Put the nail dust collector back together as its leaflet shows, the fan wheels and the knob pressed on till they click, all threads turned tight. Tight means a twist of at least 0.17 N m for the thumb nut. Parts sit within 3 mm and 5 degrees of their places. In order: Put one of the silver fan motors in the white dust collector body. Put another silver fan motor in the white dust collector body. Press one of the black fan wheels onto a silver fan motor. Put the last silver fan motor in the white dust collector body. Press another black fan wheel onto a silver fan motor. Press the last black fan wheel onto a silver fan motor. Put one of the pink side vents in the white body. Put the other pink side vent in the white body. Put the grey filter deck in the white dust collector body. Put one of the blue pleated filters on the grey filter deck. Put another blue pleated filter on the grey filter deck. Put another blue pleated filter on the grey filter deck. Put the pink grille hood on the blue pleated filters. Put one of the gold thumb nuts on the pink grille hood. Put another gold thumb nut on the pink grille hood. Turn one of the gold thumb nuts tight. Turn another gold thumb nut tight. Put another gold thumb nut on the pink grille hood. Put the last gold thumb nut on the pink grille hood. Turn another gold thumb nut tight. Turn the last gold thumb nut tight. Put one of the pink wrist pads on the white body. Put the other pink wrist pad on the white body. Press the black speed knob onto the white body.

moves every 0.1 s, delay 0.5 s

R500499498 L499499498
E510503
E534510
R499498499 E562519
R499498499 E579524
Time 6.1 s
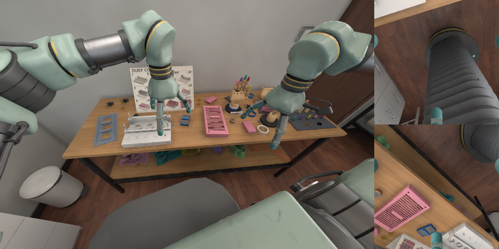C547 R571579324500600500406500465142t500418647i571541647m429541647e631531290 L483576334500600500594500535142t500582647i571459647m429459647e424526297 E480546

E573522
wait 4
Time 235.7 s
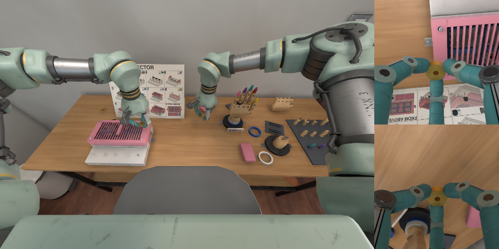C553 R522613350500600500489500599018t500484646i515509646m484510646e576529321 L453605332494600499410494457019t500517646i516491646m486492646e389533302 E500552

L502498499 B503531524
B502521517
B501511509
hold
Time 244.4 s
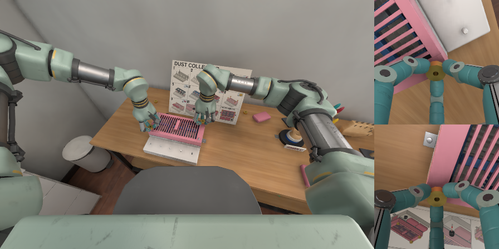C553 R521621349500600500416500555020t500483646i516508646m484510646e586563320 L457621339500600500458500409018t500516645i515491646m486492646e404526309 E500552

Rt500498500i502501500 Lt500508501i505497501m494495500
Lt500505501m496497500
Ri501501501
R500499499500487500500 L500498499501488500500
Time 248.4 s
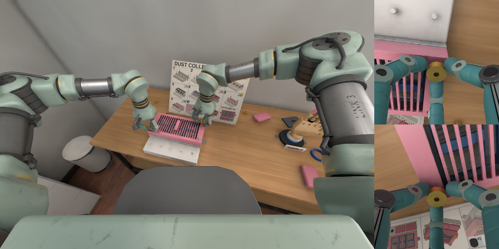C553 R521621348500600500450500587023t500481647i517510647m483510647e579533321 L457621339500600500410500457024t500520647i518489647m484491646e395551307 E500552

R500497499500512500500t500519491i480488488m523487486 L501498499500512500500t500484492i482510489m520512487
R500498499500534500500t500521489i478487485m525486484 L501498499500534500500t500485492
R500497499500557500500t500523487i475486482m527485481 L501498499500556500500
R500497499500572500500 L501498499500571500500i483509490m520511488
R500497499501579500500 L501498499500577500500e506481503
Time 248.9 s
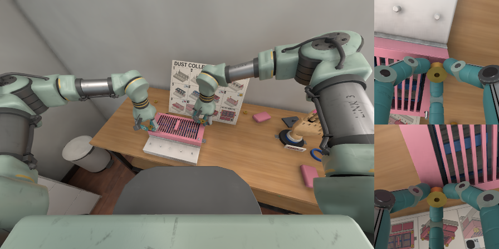C553 R521622348500600500449500586018t500483646i515509645m485509646e579533321 L457622339500600500410500456019t500518646i515492646m485491646e395551307 E500552

R500497499501581500500t500522488 L501497499500580500500t500484492i482509489m521512487
R500497499501581500500 L501497499500580500500t500482490i479511486m523513484
R500497499501582501500 L501497499500581500500t500479489i477512484m526515482
R500497499501582501500 L501497499500581500500t500478488i475513483m527515481
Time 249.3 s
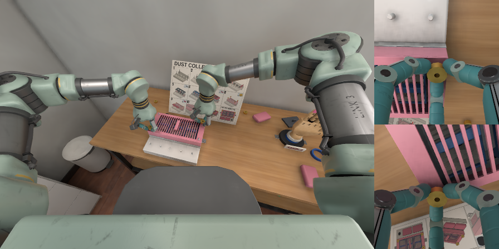C553 R521622348500600500479500598017t500484646i515509645m485508646e580534321 L457622339500600500401500487018t500517646i515492645m485492646e396548307 E500552

R501497499500582501500 L501497499500581500500t500481490i478511486m524514484
R501497499500582500500t500521488i476485483m527486482 L501497499500581500500t500480489i476511485m525515482
R501497499500582500500 L501497499500581500500t500479488i475512483m526516481
R501497499500582500500t500518490i478487486m524488485 L501497499500581500500
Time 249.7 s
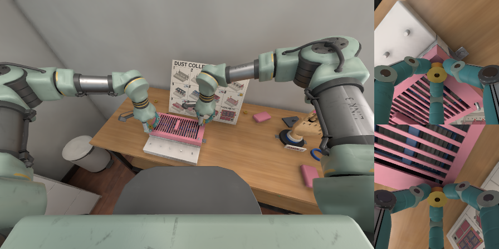C553 R521621348500600500557500582017t500484646i514509645m485508646e581536321 L457621339500600500422500563018t500517646i515492645m485492646e397543308 E500552

R501497499500582500500t500520488i476486483m526486482 L501497499500580500500e508486503
R501497499500582500500m526486483 L501497498500580500500
R501497498500582500500t500520489 L501497498500580500500
R501497498500582500500 L501497498500581500500
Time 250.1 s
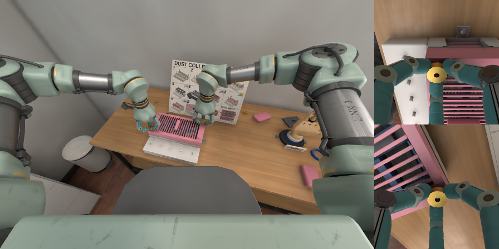C553 R521621348500600500599500513017t500484646i515509645m486508646e582540321 L457621339500600500493500600017t500517646i515492645m486491646e398539308 E500552

R501497498500582500500 L501497498500581500500t500482490i478510486m524515483
R501497498500582500500t500518490i478487485m523488485 L501497498500581500500t500479488i475512483m527516480
R501497498500582500500t500515493i481490489m519490489e502520500 L501497498500581500500
R501497498500581500500t500517491i479489487m521489487 L501497498501581500500
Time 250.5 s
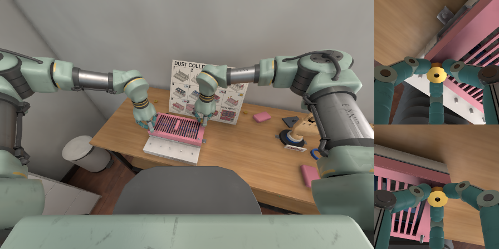C553 R521622348500600500576500435017t500484646i515509645m486509646e584543321 L457622339500600500568500573017t500517646i514492645m486491646e400535308 E500552

R501497498500581500500t500519490i477488485m523487485 L501497498501581500500
R501497498500581500500 L501497498500581500500t500482490i478510486m524515483
R500497497500582500500 L500497499500581500500t500481489i476511485m525515482e509489502
R500497497500582500500t500518490i478488486m522488486 L500497499500580500500t500479488i475512483m527516480
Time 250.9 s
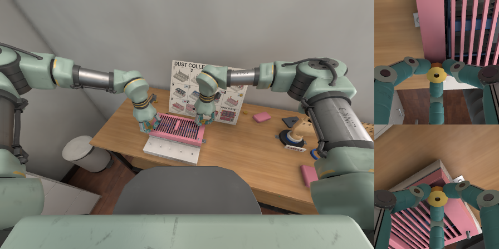C553 R521622348500600500503500400017t500484646i515508645m486509646e585548321 L457622339500600500600500500017t500516646i514492645m485491646e401532308 E500552

R500497498500582500500 L500497499500580500500i476512484
R500497498500582500500 L500497499500580500500
R500497498500582500500 L500497499500581500500t500482490i478510486m525514482
R500497498500571500500t500509496i489494494m512494494 L500497499500570500500t500490496i488505494m514508493
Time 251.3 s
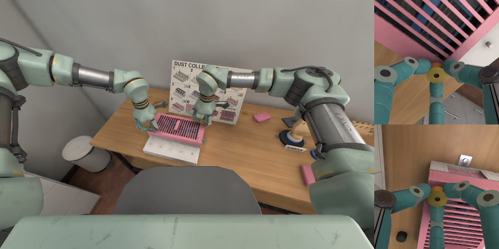C553 R521622348500600500429500430017t500484646i515509645m486509646e586554320 L457622339500600500568500426017t500516645i514492645m485491646e402529308 E500552

R500497498500551500500t500499500i499500500m500499500 L500497499501551500500t500499500i499500500m501500500
R499497498500530501500t500498500i501501500m499500500 L500497499501531500500t500501500i501499500m499499500
Rt500498500i502501500m498501500 Lt500502499i502499499m498499499
R500498499500506500500t500497499i503502499m498501499 Lt500503499i503498499m498498499
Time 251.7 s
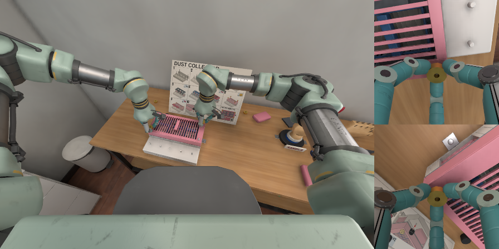C553 R521621348500600500400500506017t500484646i515509645m486508646e586559320 L457622339500600500493500400017t500516645i514492645m485491646e404526309 E500552

Rt500493499i506504500m494503499 Lt500505500i505497500m495497500
Rt500493500i505503501 Lt500506500i505497501m495497501
Rt500496500 Li504498502
Lt500502500i503499501
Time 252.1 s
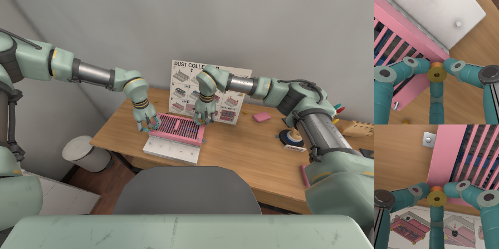C553 R521621348500600500417500556022t500481647i516509646m483510647e586563320 L457621339500600500443500418022t500519647i516490646m483490646e404525309 E500552

hold
R500499499500496500500 L501499499500496500500
R500499499500477500500i501501500 L501499499500477500500
R500499499500454500500 L501499499500454500500
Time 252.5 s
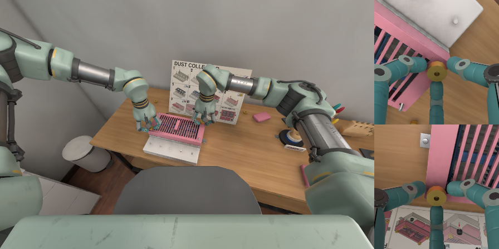C553 R521621348500600500419500559034t500474646i521512646m478512646e585563320 L457621339500600501440500420033t500525646i520488646m479488646e404525309 E500552

R500499499500435500500 L500498499500435500500
R501498498500425500500 L500498499500424500500
R501499498500421500500 L500498498500420500500e498507501
R501498499500419500500 L501499498500419500500
R500499499500419500500 L500499498500419500500
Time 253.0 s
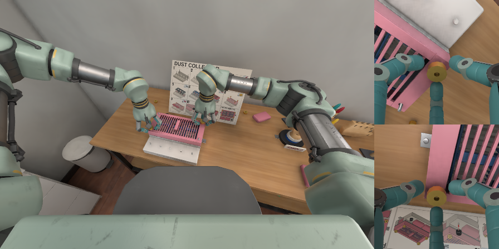C553 R521621348500600500414500551036t500474646i522513646m477513646e585562320 L457621339500600500448500415036t500526646i523487646m478487646e404526309 E500552

R500498499500418500500 L500499499500419500500
R500498499500419500500 L500499499500418500500
R500498499500418500500 L500499499500418500500
R501499499500418500500 L501499499501418500500
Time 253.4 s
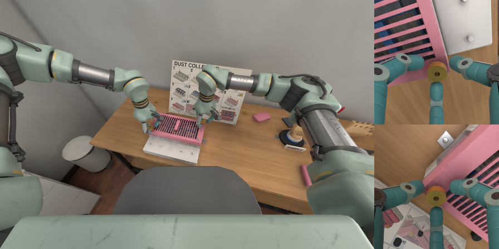C553 R521621348500600500402500479036t500474646i523514646m477513646e586556321 L457621339500600500519500402036t500526646i523487646m478487647e403528309 E500552

R501499499500418500500 L501498499501418500500e498509501
R501499499500419500500 L501498499501418500500
R500498499500419500500 L500499498500418500500
R500498499500419500500 L500499499500419500500
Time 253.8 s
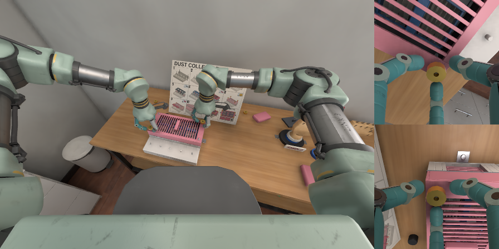C553 R521621348500600500449500414036t500474646i523514646m477513646e585550321 L457621339500600500585500448036t500526646i523487646m478487647e402531309 E500552

R500499499500418500500 L500499499500419500500
R501499499500418500500 L500499499500419500500
R501499499500418500500 L500499499501418500500
R501498499500418500500 L501498499501418500500
